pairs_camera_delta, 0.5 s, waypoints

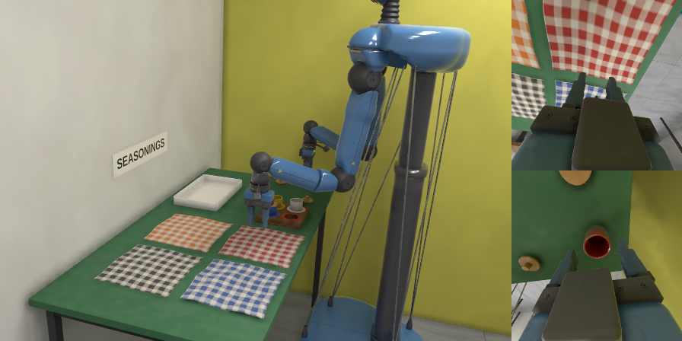R 260 4 2356, -4 95 31, 29 -29 91, 78. L 8 185 1645, -5 95 31, 95 13 -27, 40. Base. Camera 1614, 4 -95 -31

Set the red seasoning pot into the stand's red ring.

R: position x=-1 y=+29 z=+10 rotation rx=+0.0 ry=+0.5 rz=+0.1 | L: position x=+0 y=+0 z=+0 rotation rx=-0.1 ry=-0.1 rz=+0.0
